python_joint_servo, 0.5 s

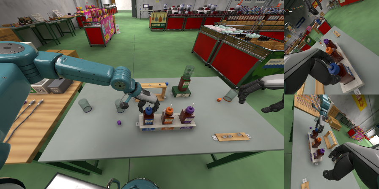R joints 126 79 -100 112 115 -69 -22, 437 -311 1093, 0 0 -100, 57 82 0, 44, tips 14 17 124, 24 76 125, 6 76 126. L joints 109 37 -110 115 83 -38 13, 445 48 946, 0 1 -100, -38 92 1, 41, tips 15 -19 124, 23 -75 126, 6 -75 125. Torso joints 283. Base. Head 12 45. Camera 157 17 1341, 70 15 -70, 21 -98 0
right.servo_j([2.191, 1.381, -1.740, 1.953, 2.004, -1.207, -0.387])
right.gripper.move(0.044)
right.move_thumb(0.014, 0.017, 0.124)
right.move_index(0.024, 0.076, 0.125)
right.move_middle(0.006, 0.076, 0.126)
left.servo_j([1.898, 0.651, -1.926, 2.008, 1.451, -0.660, 0.235])
left.gripper.move(0.041)
left.move_thumb(0.015, -0.019, 0.124)
left.move_index(0.023, -0.075, 0.126)
left.move_middle(0.006, -0.075, 0.125)
torso.move(0.283)
base.move(0.000, 0.000, 0.000)
head.move(0.210, 0.778)

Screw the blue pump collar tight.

right.servo_j([2.190, 1.382, -1.741, 1.952, 2.003, -1.206, -0.388])
right.gripper.move(0.045)
right.move_thumb(0.015, 0.017, 0.124)
right.move_index(0.025, 0.076, 0.125)
left.servo_j([1.850, 0.607, -1.865, 2.165, 0.936, -0.992, 1.163])
left.move_index(0.023, -0.075, 0.125)
